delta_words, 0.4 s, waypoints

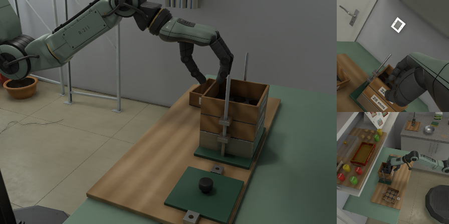R 100 320 775, 32 94 -8, 92 -33 -20, 28, tips 20 32 148, 27 80 150, 5 80 150, -16 80 146. Camera 505, 0 48 88, 100 1 0

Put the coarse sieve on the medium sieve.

R right 1 up 13 away 37 tipnear 1 ccw 15 tipleft 2 close 7t500506499i500496499m500499500r500499500
